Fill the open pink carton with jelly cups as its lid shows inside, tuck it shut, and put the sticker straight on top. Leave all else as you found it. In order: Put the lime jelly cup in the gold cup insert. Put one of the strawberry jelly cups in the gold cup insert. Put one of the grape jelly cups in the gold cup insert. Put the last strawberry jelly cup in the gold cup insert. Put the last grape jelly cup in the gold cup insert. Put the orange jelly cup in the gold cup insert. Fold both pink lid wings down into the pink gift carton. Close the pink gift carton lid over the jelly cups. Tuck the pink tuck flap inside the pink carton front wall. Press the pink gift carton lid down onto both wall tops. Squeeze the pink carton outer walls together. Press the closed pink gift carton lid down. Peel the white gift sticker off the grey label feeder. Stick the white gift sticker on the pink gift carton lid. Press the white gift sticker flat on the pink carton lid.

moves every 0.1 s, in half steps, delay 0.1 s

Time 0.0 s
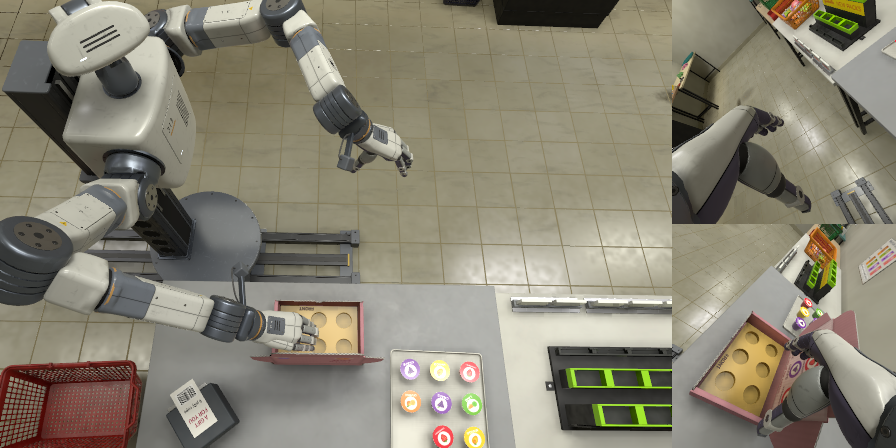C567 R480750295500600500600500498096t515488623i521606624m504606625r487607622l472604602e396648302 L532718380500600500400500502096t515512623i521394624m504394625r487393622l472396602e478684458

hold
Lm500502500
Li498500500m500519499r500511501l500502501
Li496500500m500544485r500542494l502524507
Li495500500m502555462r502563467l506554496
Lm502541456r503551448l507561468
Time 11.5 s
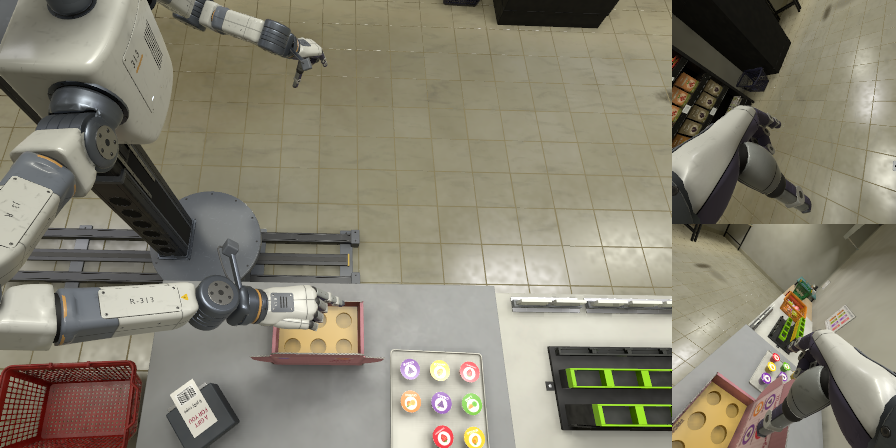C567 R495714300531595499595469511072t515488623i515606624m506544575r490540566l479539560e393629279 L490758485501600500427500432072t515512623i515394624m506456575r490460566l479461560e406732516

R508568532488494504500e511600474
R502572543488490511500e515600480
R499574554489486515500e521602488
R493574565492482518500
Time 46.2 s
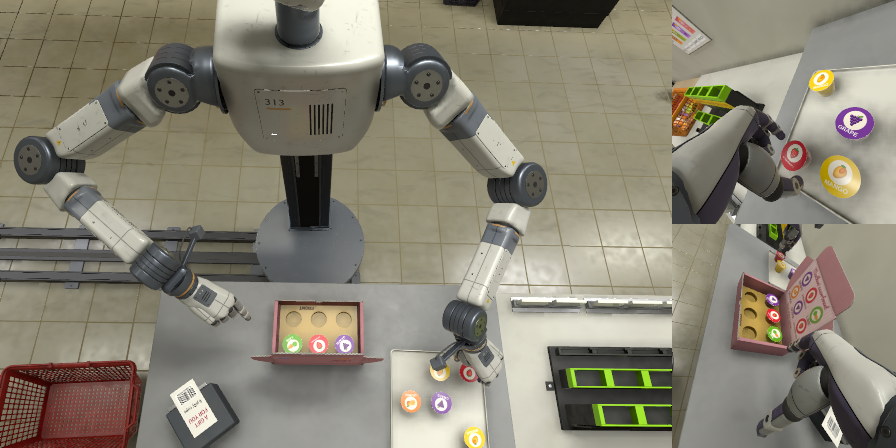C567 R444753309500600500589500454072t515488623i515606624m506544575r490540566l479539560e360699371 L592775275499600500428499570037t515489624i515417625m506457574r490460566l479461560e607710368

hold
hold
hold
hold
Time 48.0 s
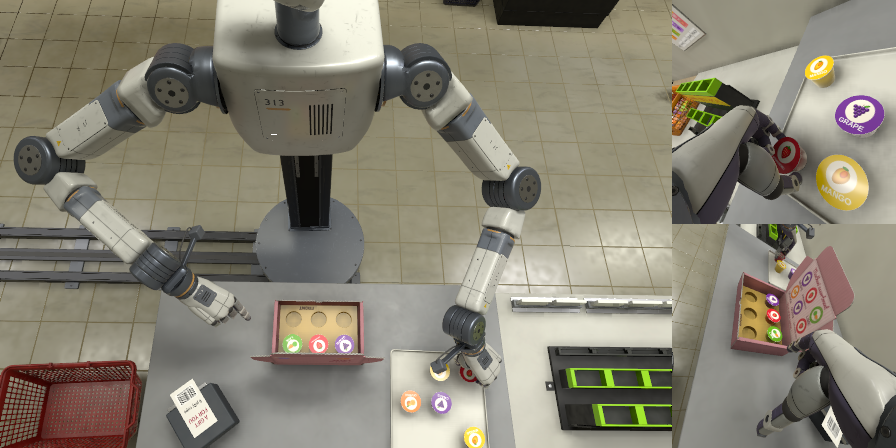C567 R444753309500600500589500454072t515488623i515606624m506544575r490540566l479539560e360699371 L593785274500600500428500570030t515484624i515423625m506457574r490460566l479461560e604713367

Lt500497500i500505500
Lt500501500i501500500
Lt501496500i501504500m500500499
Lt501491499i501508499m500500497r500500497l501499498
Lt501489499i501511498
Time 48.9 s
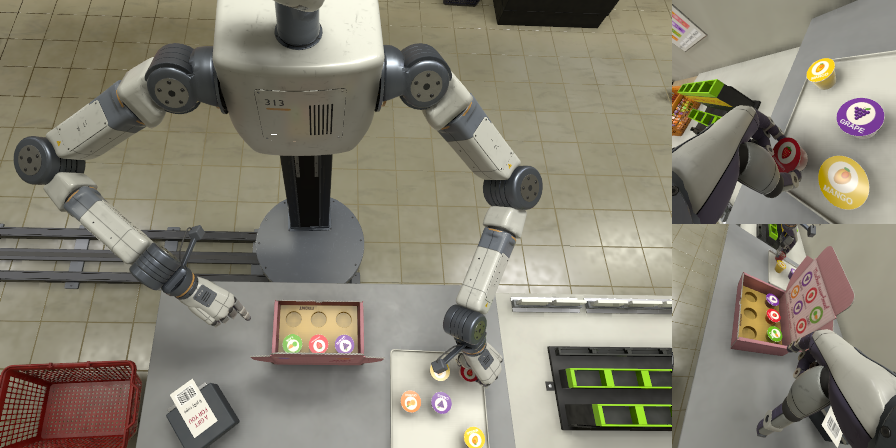C567 R444754309500600500589500454072t515488623i515606624m506544575r490540566l479539560e360699371 L593782274500600500428500570024t515481624i516428625m506457570r490460562l479461556e605712367

L417446527m500500497r500500497l500499498
L393460536
L379474540m500500497r500499498l500499498e473522487
L377478541e465526480
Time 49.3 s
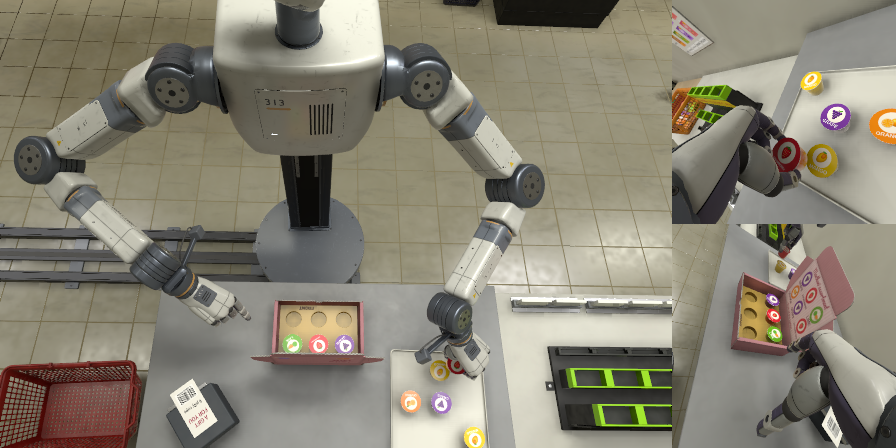C567 R444753309500600500589500454072t515488623i515606624m506544575r490540566l479539560e360699371 L579771279500600500428500570024t515481624i516428625m506457566r490460559l479460554e605712368

L377480541e455532476
L377484541m500499498r499499499l500499498e445538475
L375490540e434540471
L373496538e425540471
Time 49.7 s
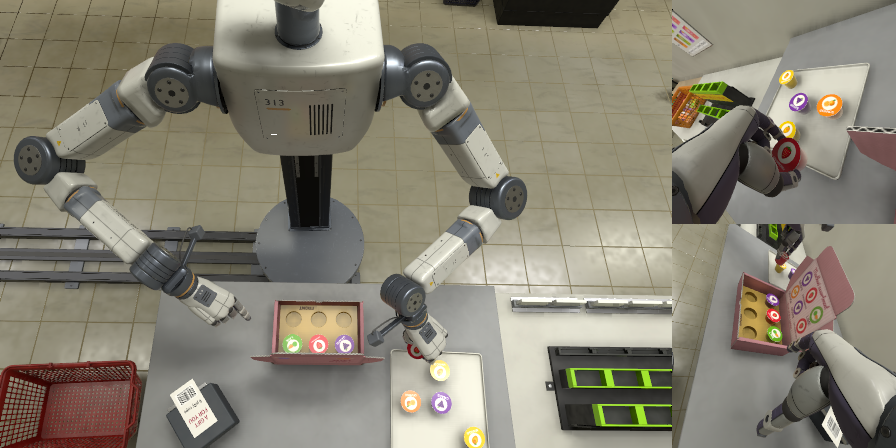C567 R444754309500600500589500454072t515488623i515606624m506544575r490540566l479539560e360699371 L554767288500600499428500570024t515481624i516428625m506456564r490459557l478459552e597718363

L372502535m500499500r500498499e417540472
L370504534e408538471
L372504535e405534474
L372504535e399530479
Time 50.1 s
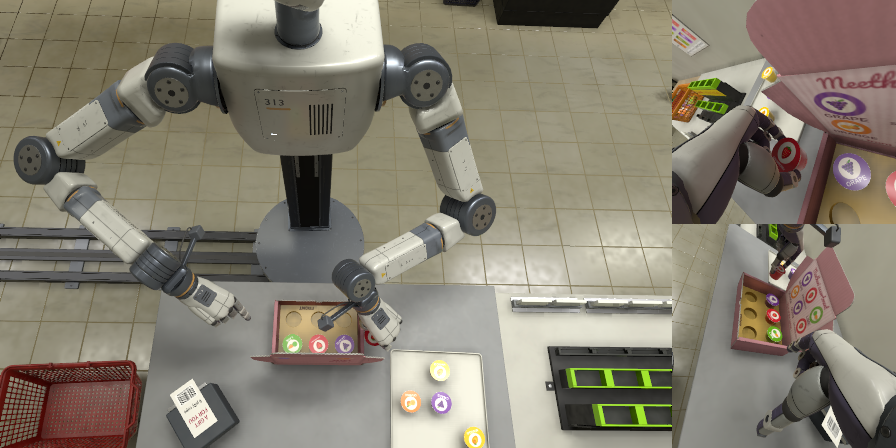C567 R444753309500600500589500454072t515488623i515606624m506544575r490540566l479539560e360699371 L529767295500600500428500570024t515481624i516428625m506455563r490457556l478458551e581726358

L372506535e396526484
L372510535e393522487
L372512537502502501500e381528509
L370516536e372530529
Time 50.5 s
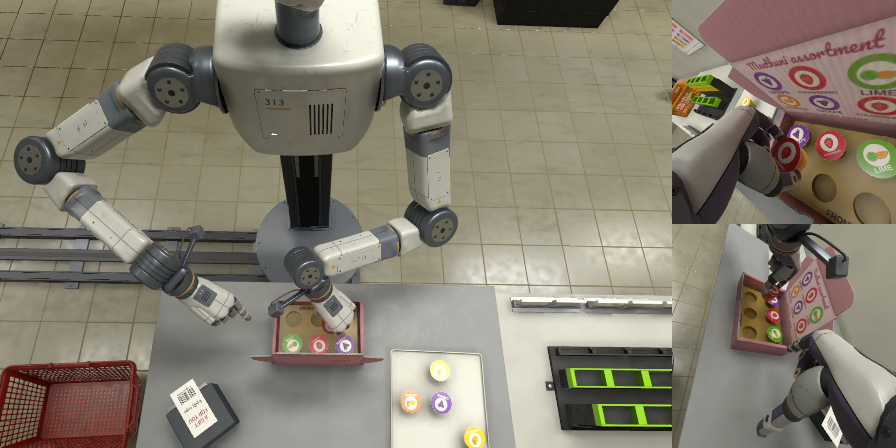C567 R444754309500600500589500454072t515488623i515606624m506544575r490540566l479539560e360699371 L503768302500600500428500570024t515481624i516428625m506455563r490457556l478458551e560732354

L394520532e394520532
L441522518
L481520506
hold
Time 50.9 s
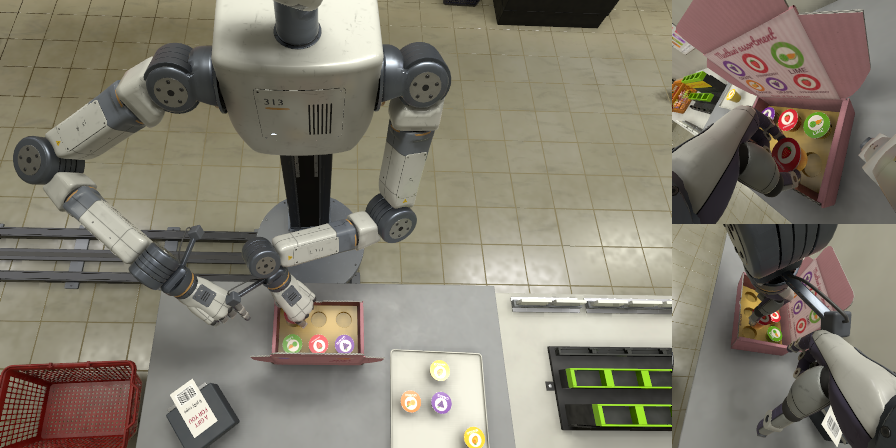C567 R444753309500600500589500454072t515488623i515606624m506544575r490540566l479539560e360699371 L482772308500600501429500570024t515481624i516428625m506455563r490457556l478458551e540736359

hold
hold
hold
hold
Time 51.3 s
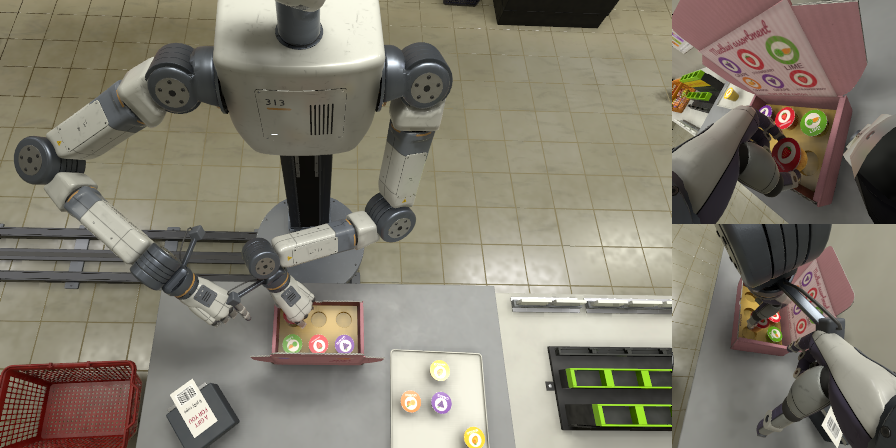C567 R444753309500600500589500454072t515488623i515606624m506544575r490540566l479539560e360699371 L482773308500600500429499570024t515481624i516428625m506455563r490457556l478458551e539736359

L500500500
L500508500
L500522500
L498532499
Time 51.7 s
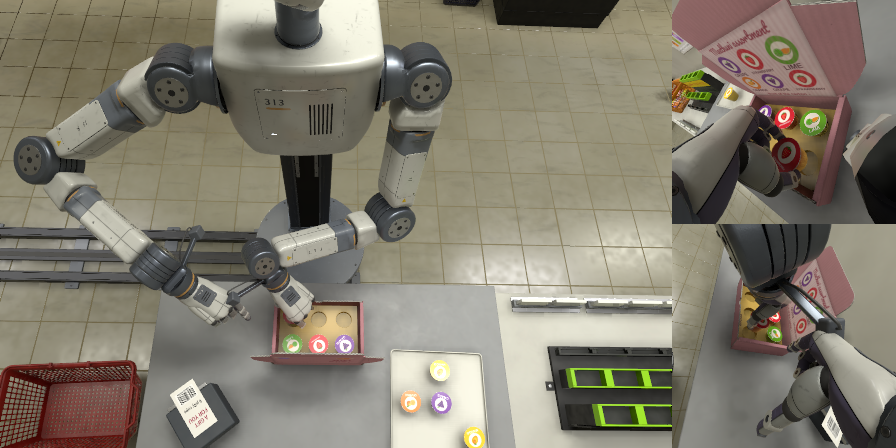C567 R444753309500600500589500454072t515488623i515606624m506544575r490540566l479539560e360699371 L482774308500600500429499570024t515481624i516428625m506455563r490457556l478458551e539736359

L500534500
L500532500
L500530500
L500524500
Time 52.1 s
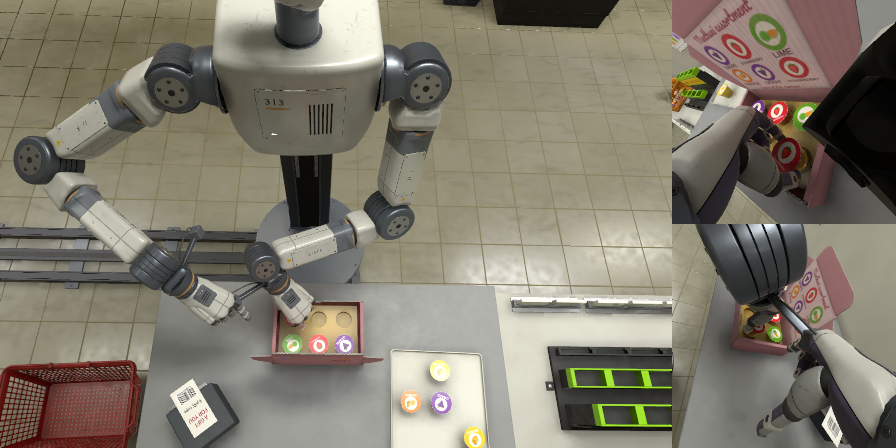C567 R444753309500600500589500454072t515488623i515606624m506544575r490540566l479539560e360699371 L482780308500600501429499570024t515481624i516428625m506455563r490457556l478458551e539737361

L500518500
L500512500
hold
hold
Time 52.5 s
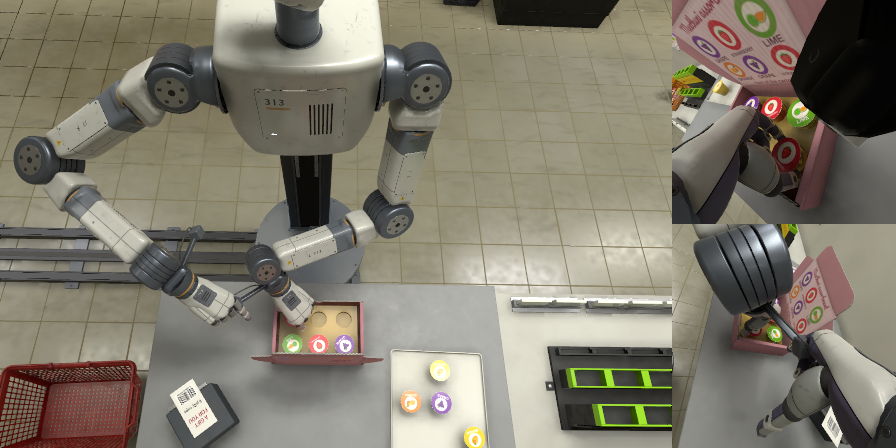C567 R444753309500600500589500454072t515488623i515606624m506544575r490540566l479539560e360699371 L482784308500600500429499570024t515481624i516428625m506455563r490457556l478458551e539737362

hold
Lt500495499i500505499
Lt500501500i500501500
Lt500502500i500498500
Lt500504500i500496500
Lt500507500i500491500m500501503r500501502l500501501
Lt500507500i500491500m500501507r500500504l501502505
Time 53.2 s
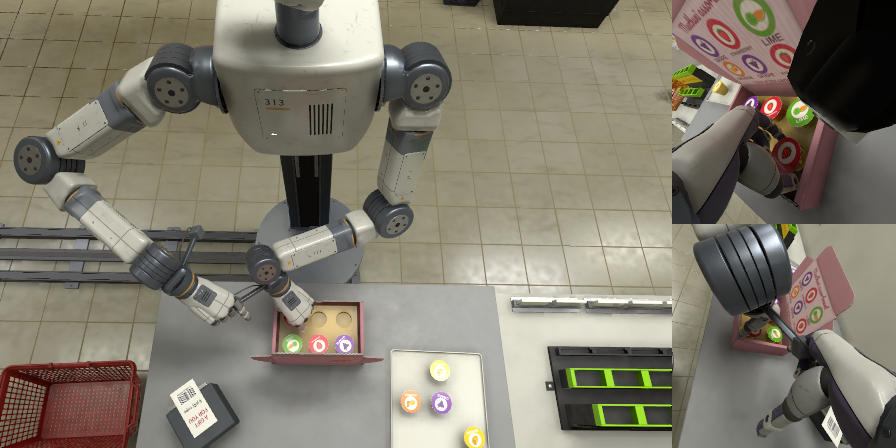C567 R444753309500600500589500454072t515488623i515606624m506544575r490540566l479539560e360699371 L482784308500600500429499570030t515484624i515424625m506455563r490457556l478458551e539737362

Lt500504500i500495500m500502507r500501503l500501504
Lm500501507r500502506l501502504
L502490501l500501504
L503470499m500500503r500500503l501501504e506496489
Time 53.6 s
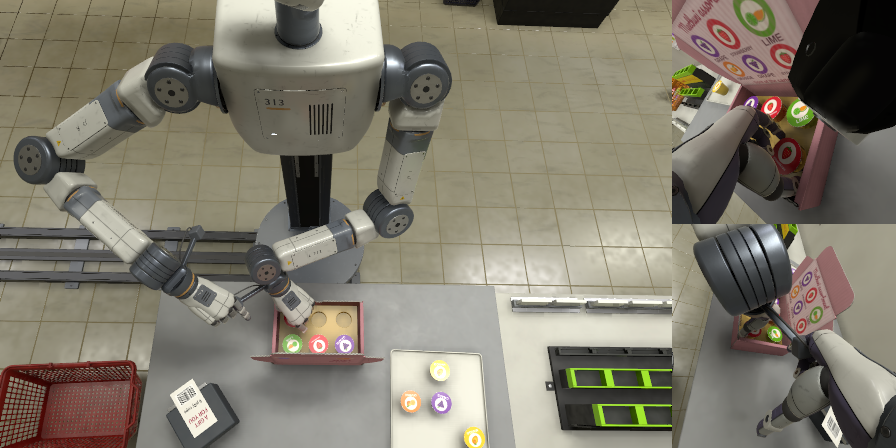C567 R444753309500600500589500454072t515488623i515606624m506544575r490540566l479539560e360699371 L482784308500600500429499570037t515490624i515417625m506457572r490459562l478461556e539737362

L527450496r500500502l500499503e526494486
L564440492r500500502l500500502e559496488
L601440490l500500501e589496494
L616444488e599492500
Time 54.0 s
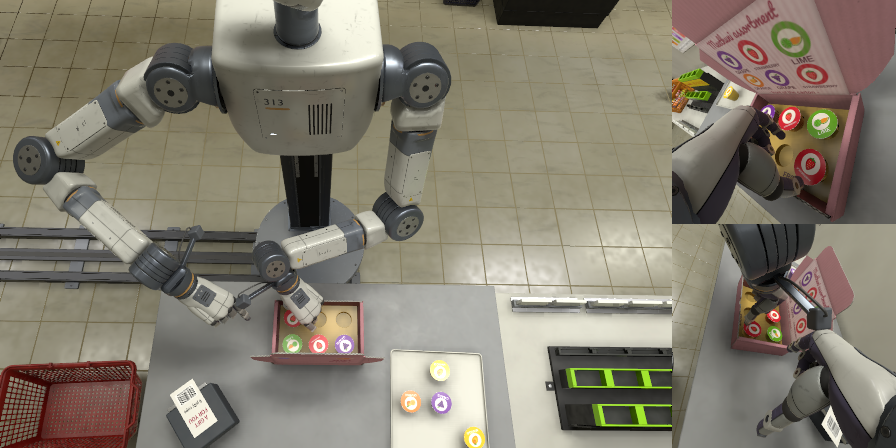C567 R444754309500600500589500454072t515488623i515606624m506544575r490540566l479539560e360699371 L490774307500600500429499570038t515490624i515417625m506457574r490459565l478461559e545737360

L616448482r500500501e597486499
L613452472e592478497
L608452460e585474493
L604450448e575468489
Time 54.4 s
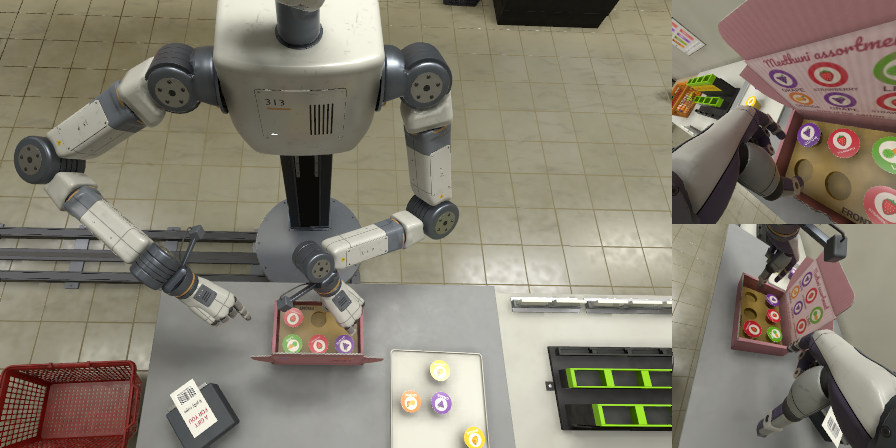C567 R444753309500600500589500454072t515488623i515606624m506544575r490540566l479539560e360699371 L513764303499600500429499570038t515490624i515417625m506457574r490460566l478461560e564734360

L602454441e568464487
L601460439e565462490
L600478435e559466493
L595506431e549472498
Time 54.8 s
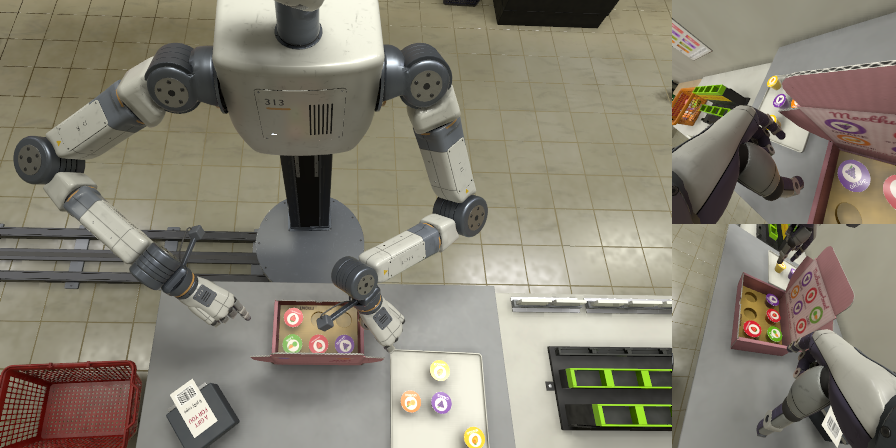C567 R444753309500600500589500454072t515488623i515606624m506544575r490540566l479539560e360699371 L534755291499600501429499570038t515490624i515417625m506457574r490460566l478461560e579727358

L590530427e538478500
L587546424e528480499
L588554422
L586554421
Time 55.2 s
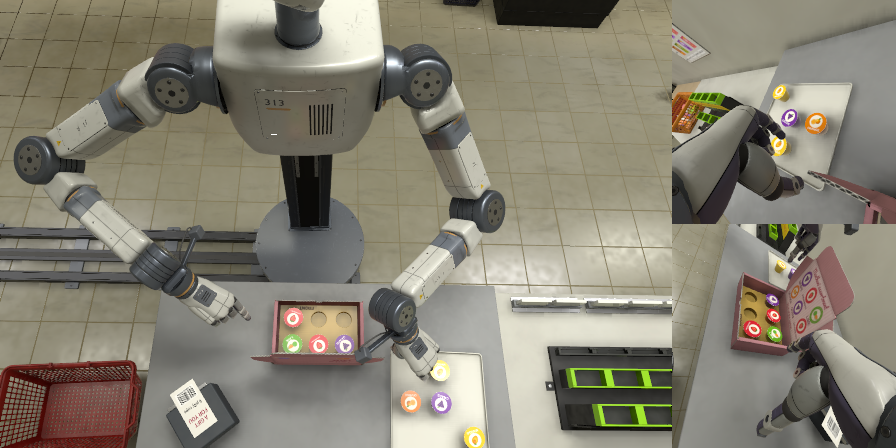C567 R444753309500600500589500454072t515488623i515606624m506544575r490540566l479539560e360699371 L552761276500600501429499570038t515490624i515417625m506457574r490460566l478461560e587722358

L588556422
L591560419
L575556433
L545542460
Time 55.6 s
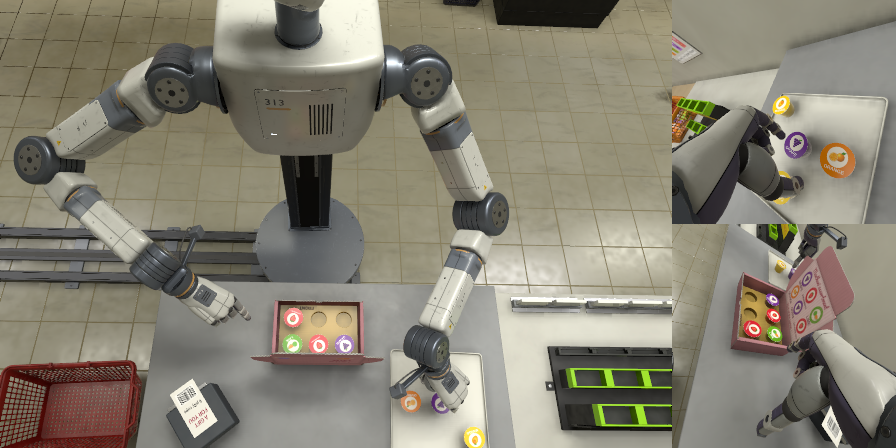C567 R444753309500600500589500454072t515488623i515606624m506544575r490540566l479539560e360699371 L570773260499600501429499570038t515490624i515417625m506457574r490460566l478461560e588719354

L513524485
L501510498
hold
hold
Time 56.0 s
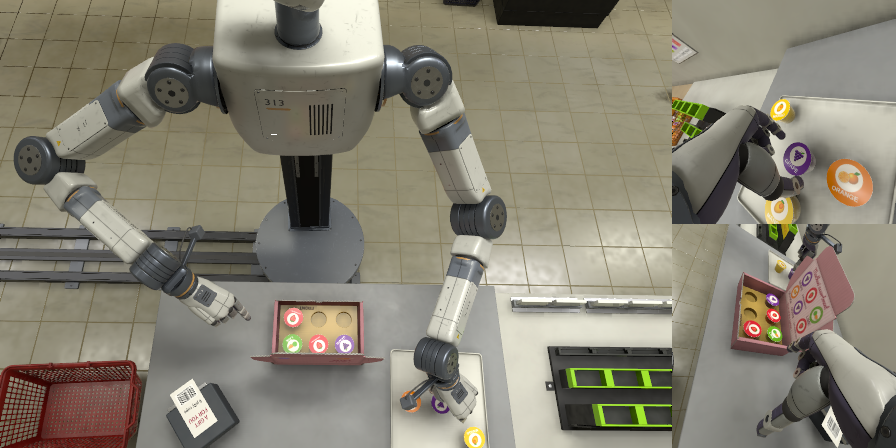C567 R444753309500600500589500454072t515488623i515606624m506544575r490540566l479539560e360699371 L574777257499600501429499570038t515490624i515417625m506457574r490460566l478461560e586719352

hold
L498516499
L498530499
L498538499
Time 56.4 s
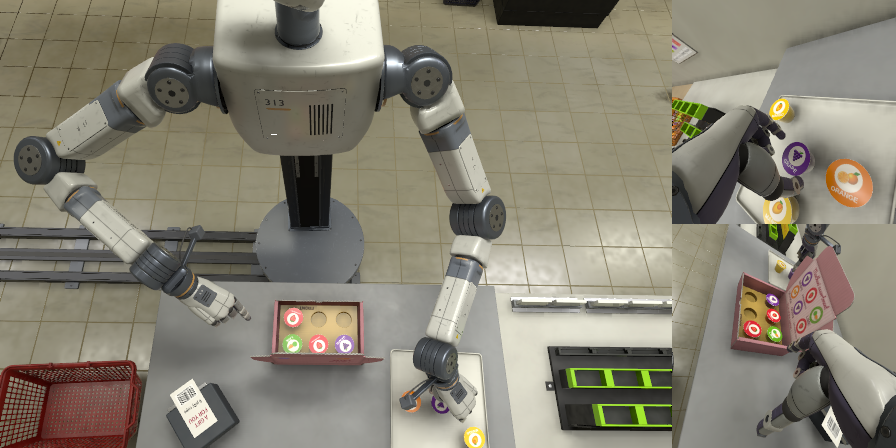C567 R444753309500600500589500454072t515488623i515606624m506544575r490540566l479539560e360699371 L574779257500600500429499570038t515490624i515417625m506457574r490460566l478461560e586719352

L500536500
L500526500
hold
hold
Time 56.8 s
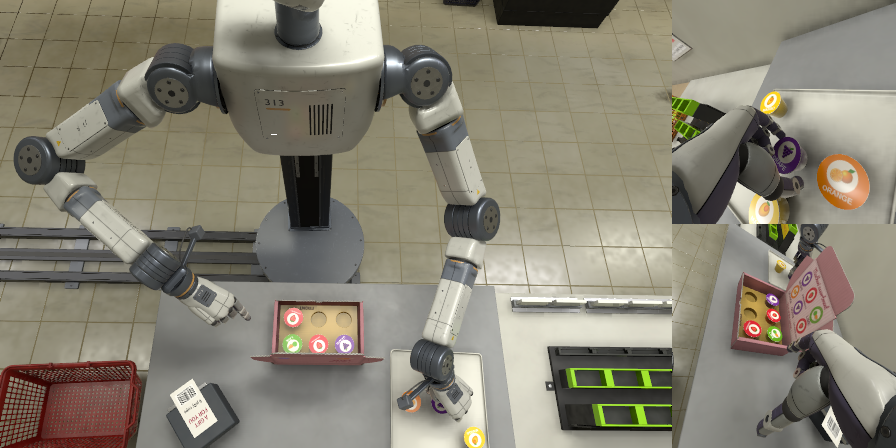C567 R444753309500600500589500454072t515488623i515606624m506544575r490540566l479539560e360699371 L574785257500600501429499570038t515490624i515417625m506457574r490460566l478461560e583721352

hold
Lt500495500i500505500
hold
Li500505500
Lt500496500i500505500
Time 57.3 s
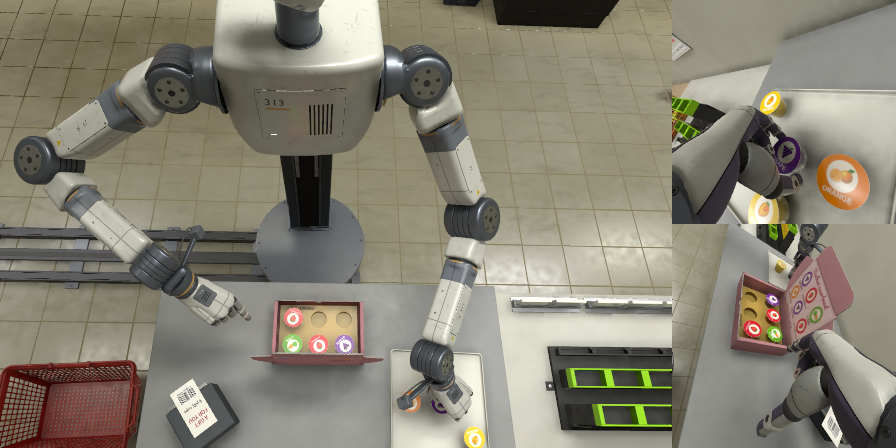C567 R444753309500600500589500454072t515488623i515606624m506544575r490540566l479539560e360699371 L574785257500600500429499570031t515486624i515421625m506457574r490460566l478461560e583721352

Li500505500
Lt500496500i500505500
Lt500496500i500505500
Lt500498500i500502500
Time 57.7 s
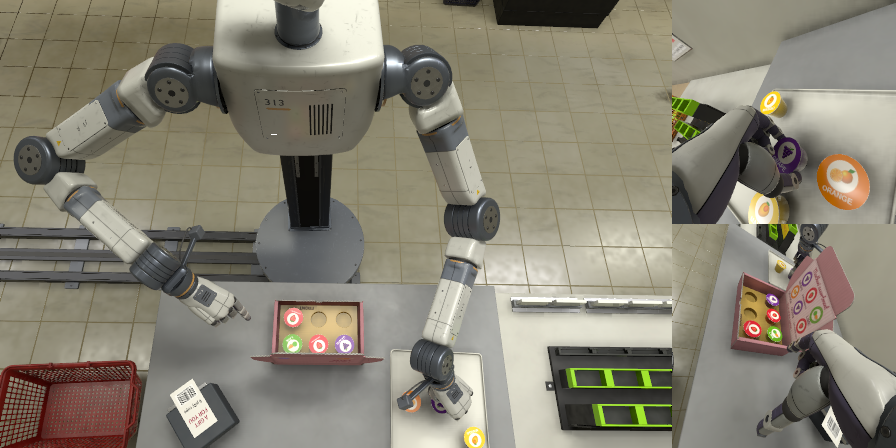C567 R444753309500600500589500454072t515488623i515606624m506544575r490540566l479539560e360699371 L574785257500600500429499570026t515483624i515426625m506457574r490460566l478461560e583721352

Lt501494499i501506499m500500499r500500498l501500499
Lt501490498i501510498m500500497r500500497l501500497
L500486500t501489498i501511498e509492499
L500464500t501488498i501512497m500500497r500500497l501500497e516486497
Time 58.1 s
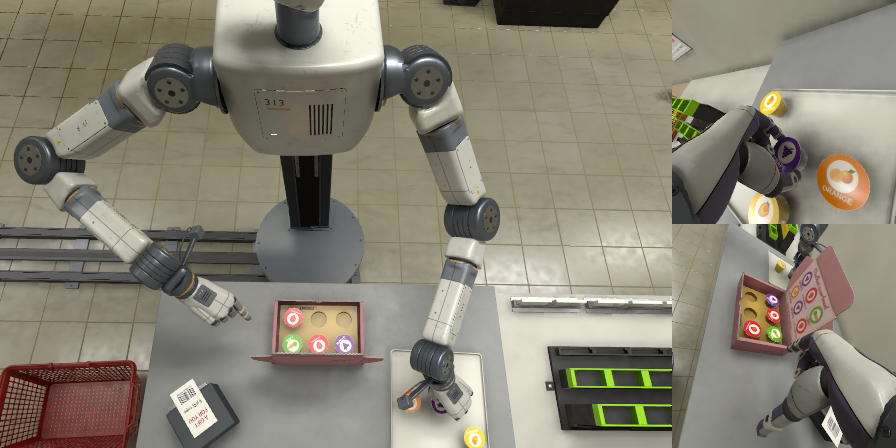C567 R444753309500600500589500454072t515488623i515606624m506544575r490540566l479539560e360699371 L574785257500600501429499570024t515481624i515427625m506457572r490460564l479461558e583721352

L489442509i501512498m500500497r500500497l501499497e522488503
L467430529m500500497e523494514
L447430550m500500497r500500497l500500498e520502522
L429440567m500500497l500500498e513510525
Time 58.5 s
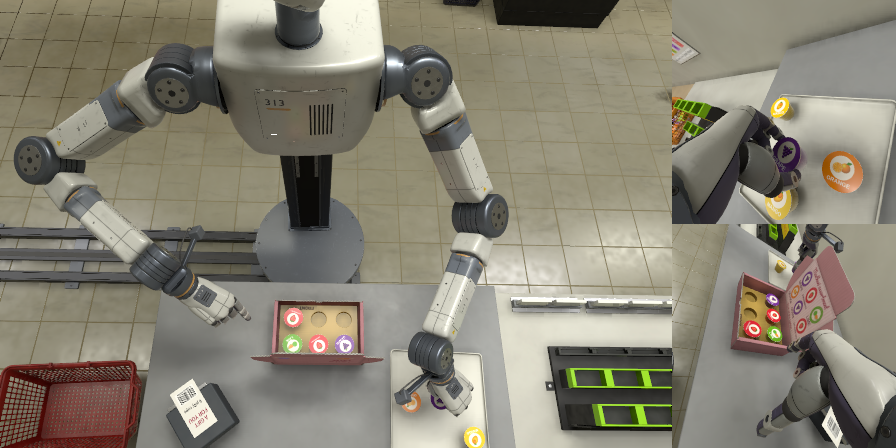C567 R444753309500600500589500454072t515488623i515606624m506544575r490540566l479539560e360699371 L570773260500600500429500570023t515480624i515428625m506457568r490460561l479460555e587719353

L419452576m500500497r500499497l500500498e503514522
L414456581e496516520
L412458578t500489499m500499498r500499498l500499499e487518513
L411462578
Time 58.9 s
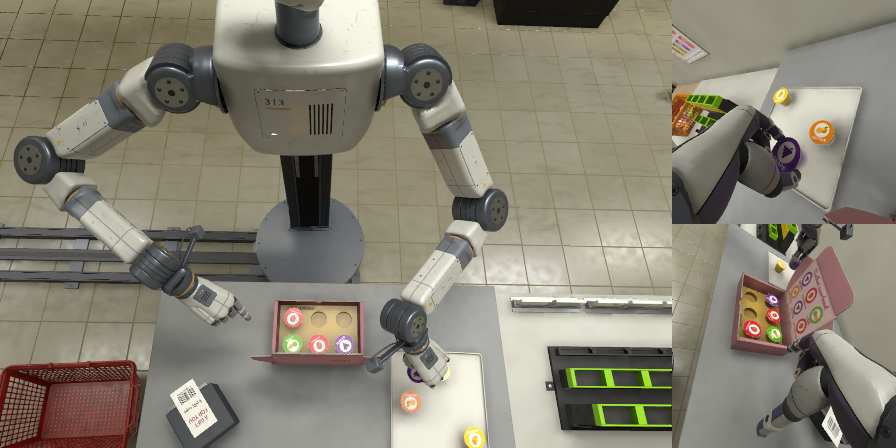C567 R444753309500600500589500454072t515488623i515606624m506544575r490540566l479539560e360699371 L554763275500600500429500570023t515480624i515428625m506457565r490459558l479460552e589721358

L409474577
L402492577m500499499r499499499l500499499
L399510574
L397518569e439532505
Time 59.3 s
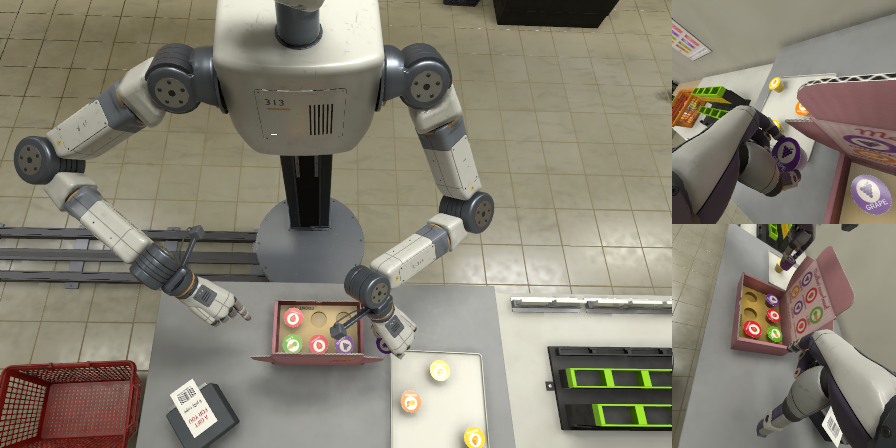C567 R444753309500600500589500454072t515488623i515606624m506544575r490540566l479539560e360699371 L535759290500600500429500570024t515480624i515428625m506455563r490458557l478459551e583726360

L395524560e432530500
L392532552e424530500
L390540545e415528503
L385546540500500500500e408524505
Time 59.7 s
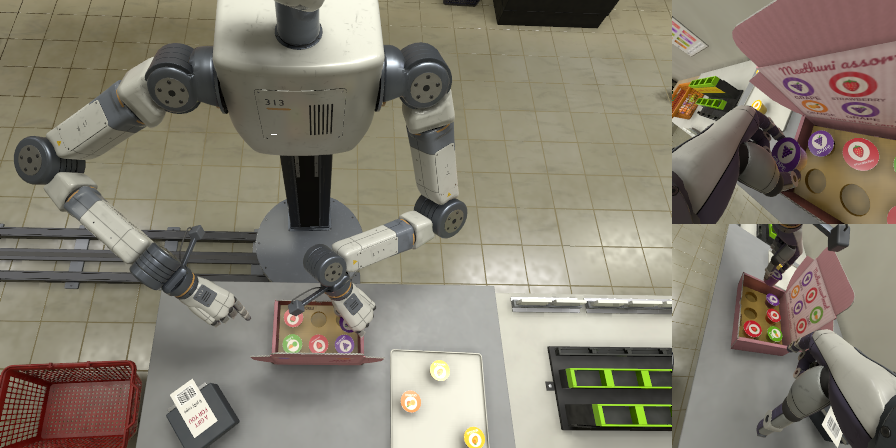C567 R444754309500600500589500454072t515488623i515606624m506544575r490540566l479539560e360699371 L514764302500600500429500570024t515480624i515428625m506455563r490458556l478459551e569733360

L408544530e424518506
L447536518
L483522507
L498510499
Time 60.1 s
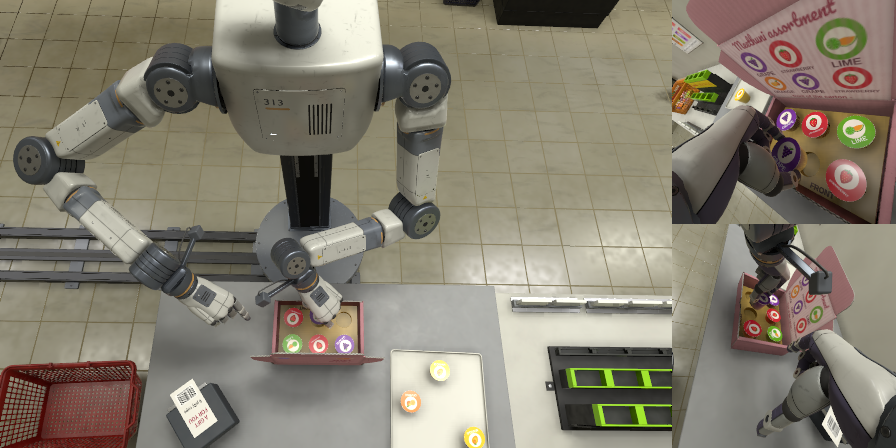C567 R444754309500600500589500454072t515488623i515606624m506544575r490540566l479539560e360699371 L498772308500600500429500570024t515480624i515428625m506455563r490458556l478459551e555737361

hold
hold
hold
L500514500
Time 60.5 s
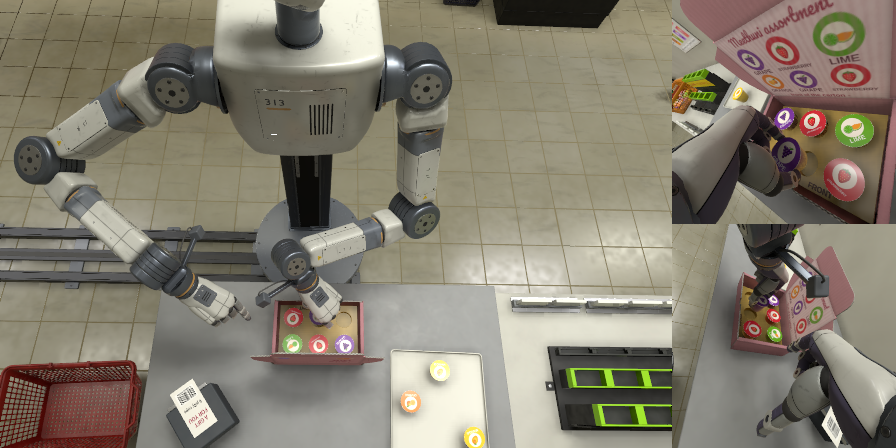C567 R444753309500600500589500454072t515488623i515606624m506544575r490540566l479539560e360699371 L498773307500600500429500570024t515480624i515428625m506455563r490458556l478459551e554737362

L502528501
L501536503
L499534502
L500532500
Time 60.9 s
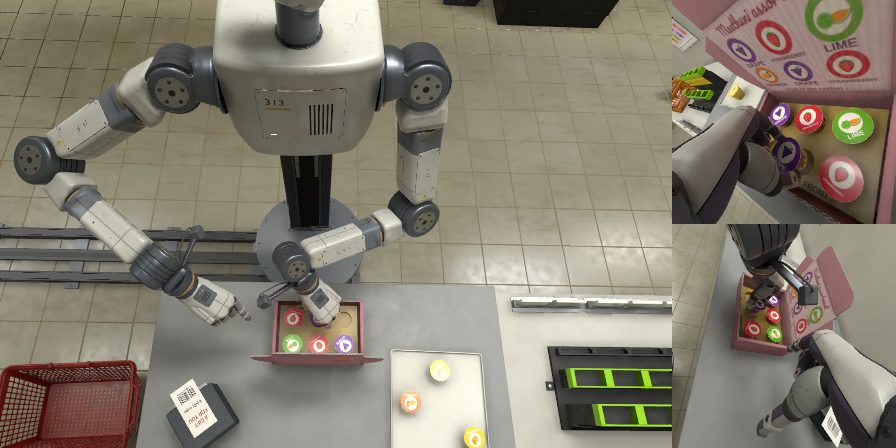C567 R444753309500600500589500454072t515488623i515606624m506544575r490540566l479539560e360699371 L499779308500600500429500570024t515480624i515428625m506455563r490458556l478459551e554737363

L500528500
L500522500
L500516500
L500508500
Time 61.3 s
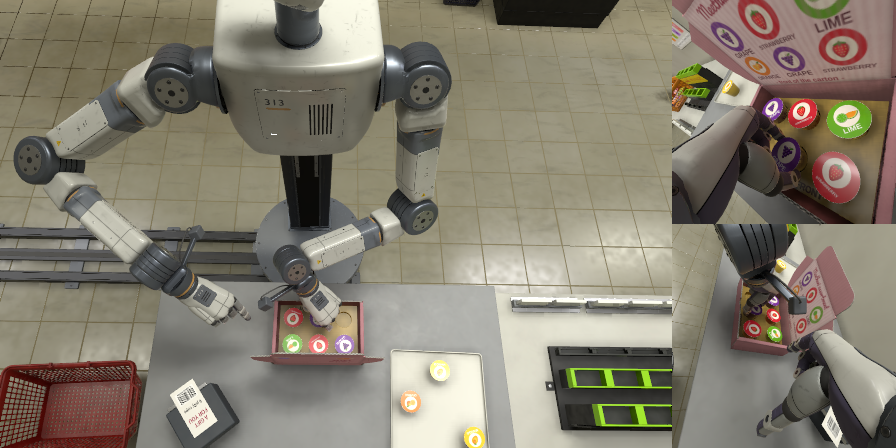C567 R444753309500600500589500454072t515488623i515606624m506544575r490540566l479539560e360699371 L498784307500600500429500570024t515480624i515428625m506455563r490458556l478459551e554738365

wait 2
Lt500492498i501509498r500499499
Lt500497500i500503500r500499500
L500500500t500501500i500499500r500501500
Lt500503500i500497500r500501500
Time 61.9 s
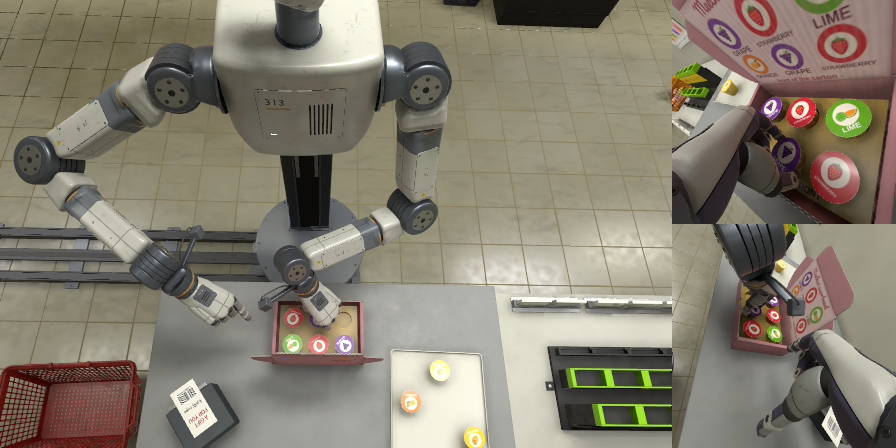C567 R444753309500600500589500454072t515488623i515606624m506544575r490540566l479539560e360699371 L498784307500600500429500570025t514481624i515427626m506455563r490457556l478459551e554738365

Lt500505500i500495500
Lt500509500i500490500m500501505r500501504l500500503
Lt500507500i500492500m500500506l500501503
Lt501503500i500496500m500500506r500501507l501502506
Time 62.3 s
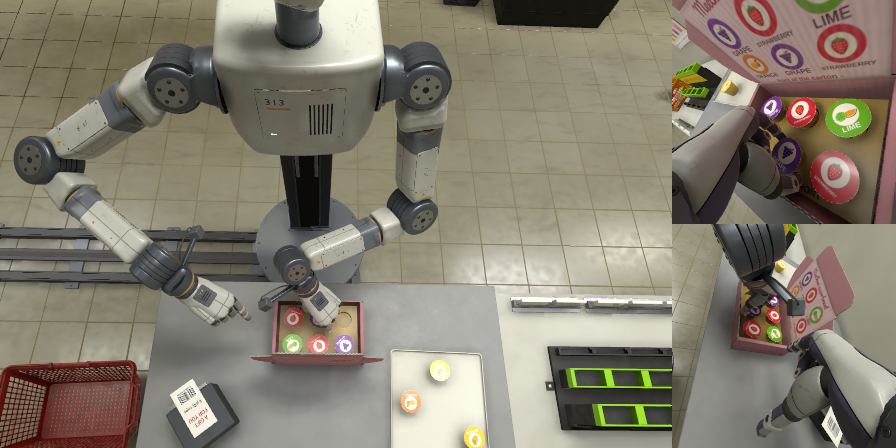C567 R444753309500600500589500454072t515488623i515606624m506544575r490540566l479539560e360699371 L498784307500600500429500570036t514488625i515419626m506456566r490459558l478459553e554738365

L500496500m500500506
L502480501m500501505r500500504l500500503
L508458496r500500502l500500502e511492485
L532434486500504500500r500500502l500500502e533484477
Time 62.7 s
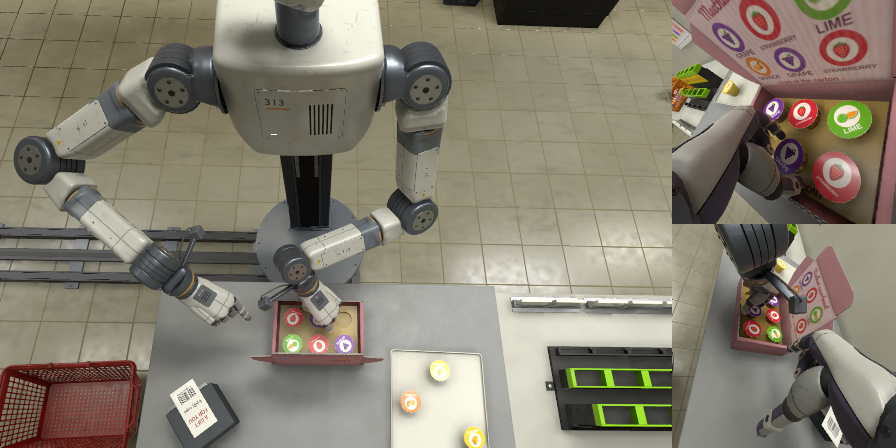C567 R444753309500600500589500454072t515488623i515606624m506544575r490540566l479539560e360699371 L499782308500600500429500570038t515490625i515417626m506456573r490460564l478460558e554738365

L558418473500508500500m500500501e555478474
L577414467500510500500e569474477
L584414463500510500500e573468476
L584418463500510500500e572464480
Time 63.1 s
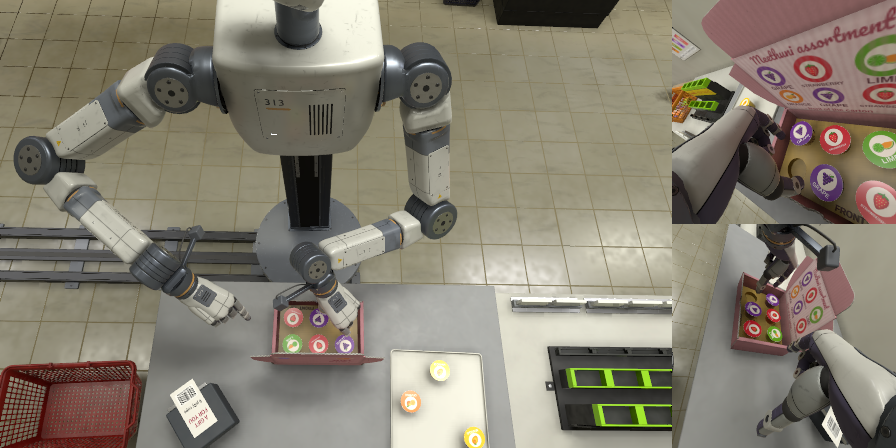C567 R444754309500600500589500454072t515488623i515606624m506544575r490540566l479539560e360699371 L510766302500600500433500574038t515490625i515417626m506456574r490460566l478461559e564734360

L585416461500510500500e570462481
L582418462501510498500e565460482
L581418460501510498500e565456482
L578428457500512500500
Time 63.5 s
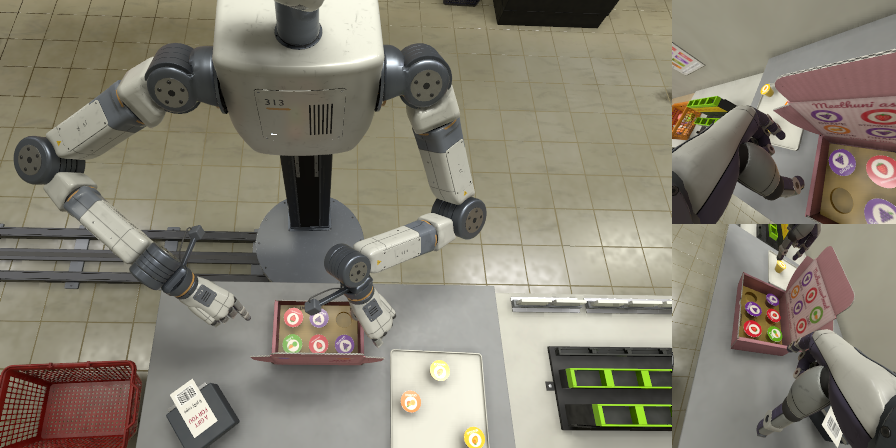C567 R444754309500600500589500454072t515488623i515606624m506544575r490540566l479539560e360699371 L527749295500600500438500579038t515490625i515417626m506456574r490460566l478461559e578727357

L573446453500512500500
L563488445500510500500
L551534437500506500500
L542572432500504500500
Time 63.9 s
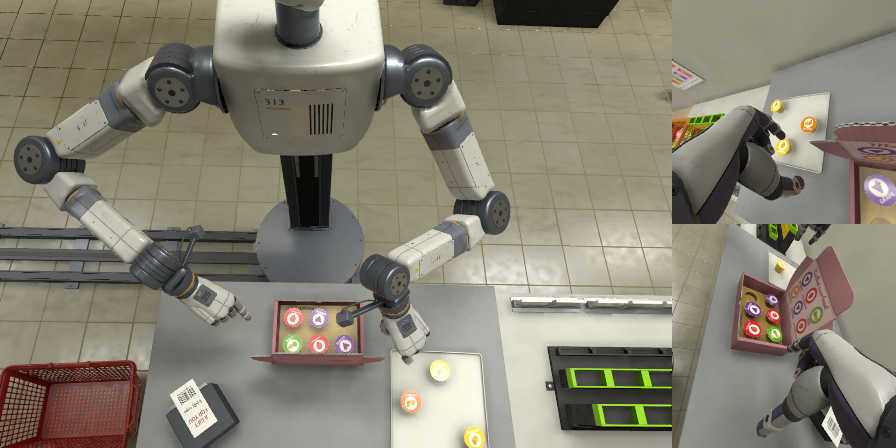C567 R444753309500600500589500454072t515488623i515606624m506544575r490540566l479539560e360699371 L541742285500600500444500583038t515490625i515417626m506456574r490460566l478461559e589719355

L537588428498504499500
L535594427498504499500
L535596427498506499500e489502490
L536600424
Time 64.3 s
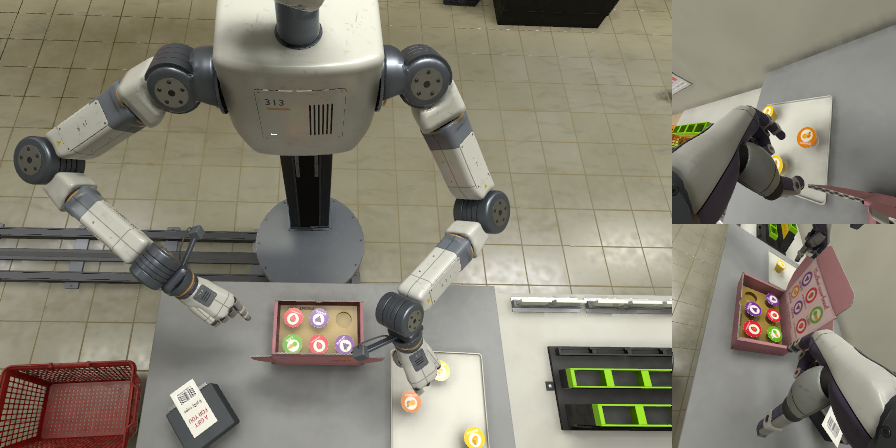C567 R444753309500600500589500454072t515488623i515606624m506544575r490540566l479539560e360699371 L549759270500600501447499585038t515490625i515417626m506456574r490460566l478461559e589720356

L536600425498504499500
L524576449500504500500
L510546476
L500520494
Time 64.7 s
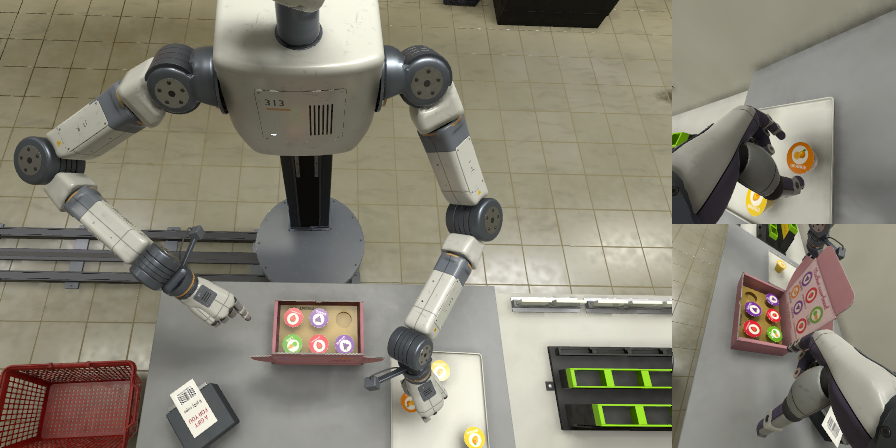C567 R444754309500600500589500454072t515488623i515606624m506544575r490540566l479539560e360699371 L555775258500600501449499586038t515490625i515417626m506456574r490460566l478461559e584720352

hold
L499502502
hold
hold
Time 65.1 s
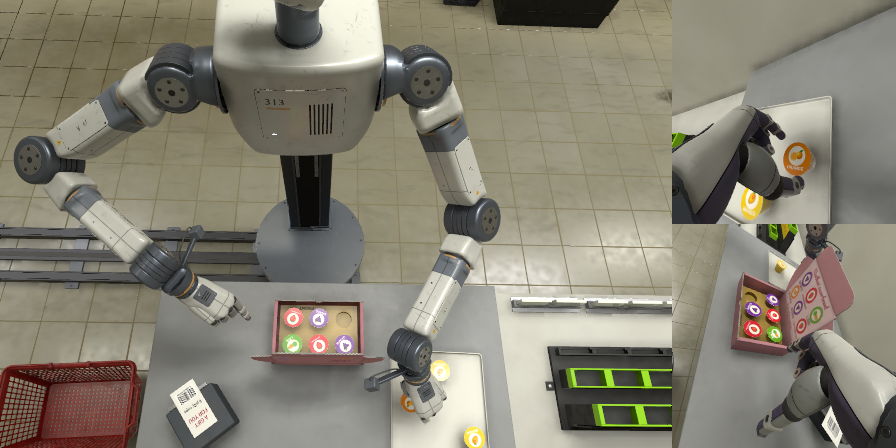C567 R444753309500600500589500454072t515488623i515606624m506544575r490540566l479539560e360699371 L555777257500600501449499586038t515490625i515417626m506456574r490460566l478461559e583720352

L500516500
L500530500
L497540501
L498536499
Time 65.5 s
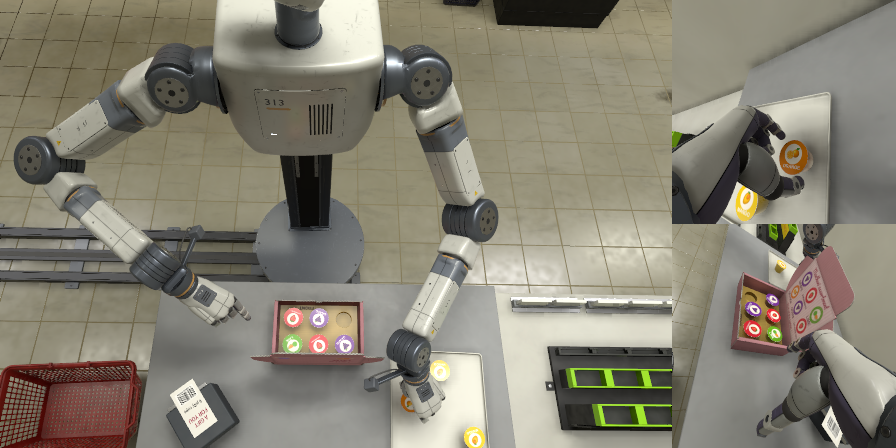C567 R444753309500600500589500454072t515488623i515606624m506544575r490540566l479539560e360699371 L555781257500600501449500586038t515490625i515417626m506456574r490460566l478461559e582721352

L498522499
L500508500
hold
L500500500
hold
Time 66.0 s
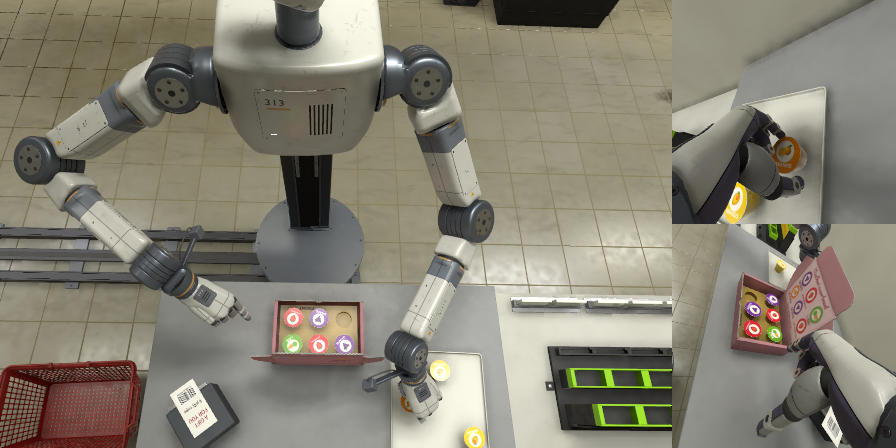C567 R444753309500600500589500454072t515488623i515606624m506544575r490540566l479539560e360699371 L555785258500600501449500586038t515490625i515417626m506456574r490460566l478461559e580723352

Lt500496500i500504500
hold
Lt500496500i500504500
Lt499496500i500505500
Li500505500
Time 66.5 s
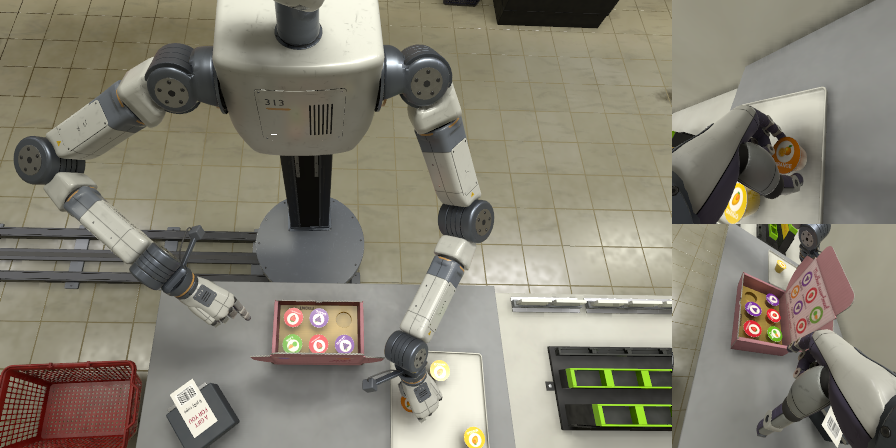C567 R444753309500600500589500454072t515488623i515606624m506544575r490540566l479539560e360699371 L555785257500600501449500586032t516486625i515421626m506456574r490460566l478461559e580723352

Lt500496500i500506500
Lt500496500i500506500
Lt500500499i500502500
Lt500496499i500505499m500500499
